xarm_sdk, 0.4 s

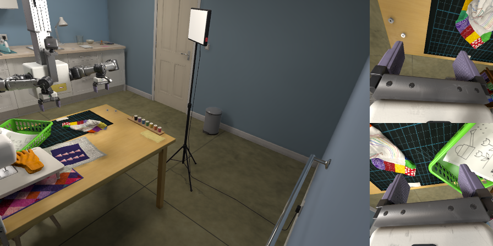R 569 -249 249, 0 0 -100, 0 -100 0, 94. L 528 178 275, 0 0 -100, 0 -100 0, 94. Base. Camera 2123 -851 946, -51 73 -46, 79 61 9
right.set_servo_cartesian([569.1, -249.1, 248.7, 180.0, 0.0, 0.0])
right.set_gripper_position(850)
left.set_servo_cartesian([527.6, 177.8, 274.7, -180.0, 0.0, 0.0])
left.set_gripper_position(850)
base.move(0.0, 0.0, 0.0)

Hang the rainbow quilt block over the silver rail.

right.set_servo_cartesian([551.9, -225.9, 222.0, 180.0, 0.0, 10.1])
right.set_gripper_position(488)
left.set_servo_cartesian([535.0, 168.3, 243.8, -180.0, 0.0, 0.0])
left.set_gripper_position(420)
